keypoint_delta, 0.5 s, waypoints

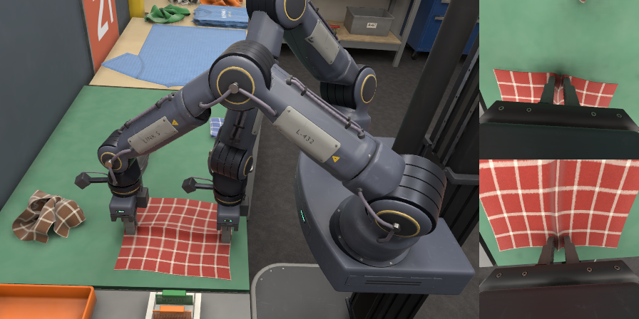R 19 689 597, 0 100 0, -2 0 100, 17. L -205 689 607, 0 100 0, -1 0 100, 15. Base. Camera 1443, 5 61 79, 100 -7 0

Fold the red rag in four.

R500503501500499512501499483 L500502500500500486500500513 B500500500
